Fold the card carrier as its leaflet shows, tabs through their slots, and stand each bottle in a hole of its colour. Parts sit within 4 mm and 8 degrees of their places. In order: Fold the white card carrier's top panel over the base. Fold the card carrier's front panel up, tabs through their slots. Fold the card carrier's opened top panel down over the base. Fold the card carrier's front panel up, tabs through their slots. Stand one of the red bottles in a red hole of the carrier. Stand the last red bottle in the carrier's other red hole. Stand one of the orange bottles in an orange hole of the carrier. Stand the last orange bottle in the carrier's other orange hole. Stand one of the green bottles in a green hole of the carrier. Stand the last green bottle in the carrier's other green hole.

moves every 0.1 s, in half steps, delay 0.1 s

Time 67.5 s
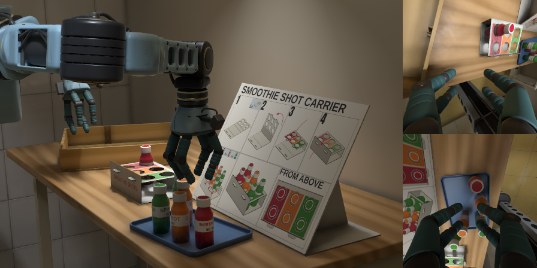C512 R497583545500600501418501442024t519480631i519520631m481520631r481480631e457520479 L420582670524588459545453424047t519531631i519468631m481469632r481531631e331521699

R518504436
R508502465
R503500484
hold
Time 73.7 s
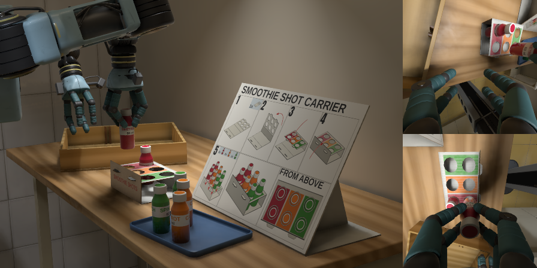C512 R452576641500600498414499449010t519487630i519514630m481513630r481487630e473506569 L419582670524588459545453424047t519531631i519468631m481469632r481531631e331521700

hold
hold
R499502497
hold
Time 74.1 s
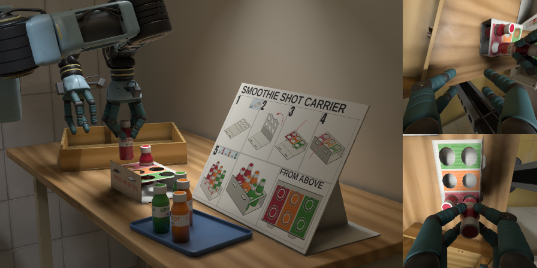C512 R451582643500600499414500449010t519487630i519514630m481513630r481487630e472510572 L420582670524588459545453424047t519531631i519468631m481469632r481531631e331521700

hold
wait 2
R499498496e497494501
R500498494
hold
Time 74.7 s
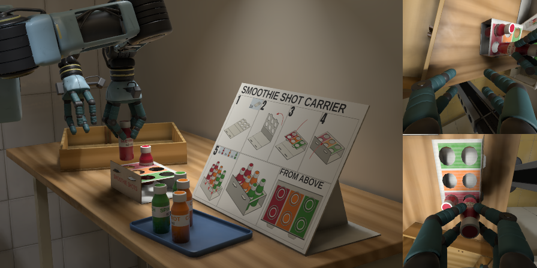C512 R451582643500600500414500449010t519487630i519514630m481513630r481487630e472509571 L420582670524588459545453424047t519531631i519468631m481469632r481531631e331521699

hold
hold
R501512498
R501524498499502502500
